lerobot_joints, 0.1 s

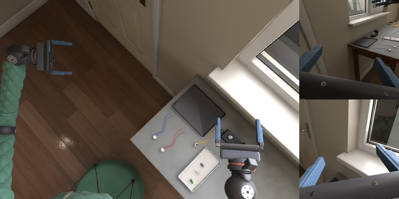R joints 67 130 -59 140 26 -18 -111, 485 -612 344, 99 -7 -9, -4 -97 26, 110. L joints 48 28 -26 107 112 -64 122, 750 31 235, -3 -100 -8, -94 5 -33, 110. Torso joints 464. Camera 416 -332 1018, 21 2 -98, 2 -100 -2
{"right_j1.pos": 67.3, "right_j2.pos": 129.9, "right_j3.pos": -59.0, "right_j4.pos": 140.0, "right_j5.pos": 26.4, "right_j6.pos": -17.5, "right_j7.pos": -111.1, "right_grip.pos": 100, "left_j1.pos": 48.0, "left_j2.pos": 28.2, "left_j3.pos": -26.5, "left_j4.pos": 106.7, "left_j5.pos": 111.8, "left_j6.pos": -63.6, "left_j7.pos": 122.4, "left_grip.pos": 100, "t1.pos": 464.4}

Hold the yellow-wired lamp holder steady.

{"right_j1.pos": 65.1, "right_j2.pos": 129.7, "right_j3.pos": -57.7, "right_j4.pos": 140.2, "right_j5.pos": 29.8, "right_j6.pos": -19.8, "right_j7.pos": -108.4, "right_grip.pos": 100, "left_j1.pos": 49.0, "left_j2.pos": 27.3, "left_j3.pos": -28.8, "left_j4.pos": 107.4, "left_j5.pos": 111.1, "left_j6.pos": -64.5, "left_j7.pos": 123.3, "left_grip.pos": 100, "t1.pos": 464.3}
